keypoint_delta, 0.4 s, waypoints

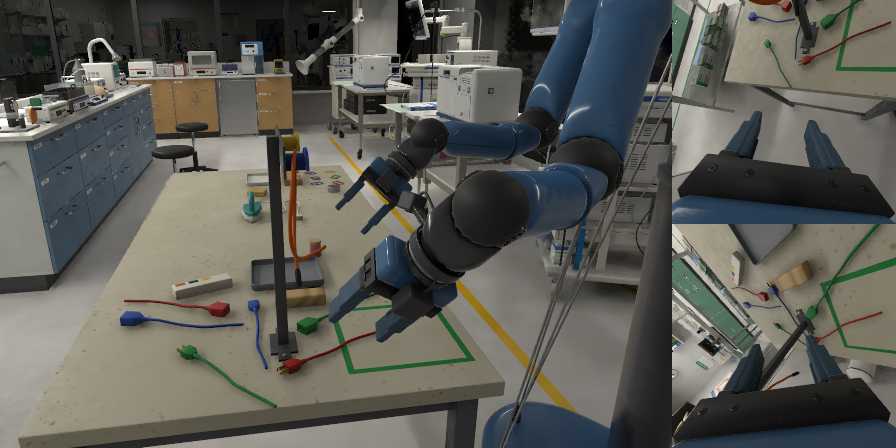R 31 332 990, -70 67 -26, 72 65 -24, 60. L 27 325 569, -56 75 36, 83 52 21, 60. Base. Camera 539, 0 33 94, 100 1 0

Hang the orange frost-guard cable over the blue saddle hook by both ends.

done
